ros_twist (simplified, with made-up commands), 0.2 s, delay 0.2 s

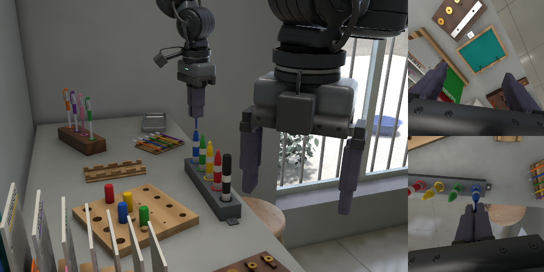R 27 -353 167, 0 0 -100, -51 -86 0, 6. L 463 -12 239, 0 0 -100, 0 100 0, 94. Base. Camera 860 63 442, -85 -40 -34, -43 90 1

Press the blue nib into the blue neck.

right_twist: {linear: {x: 0.001, y: -0.004, z: -0.024}, angular: {x: 0.00, y: 0.00, z: 0.00}}
right_gripper: {position: 0.000}
left_twist: {linear: {x: 0.000, y: 0.000, z: 0.000}, angular: {x: 0.00, y: 0.00, z: 0.00}}
left_gripper: {position: 0.094}
cmd_vel: {linear: {x: 0.000, y: 0.000}, angular: {z: 0.00}}
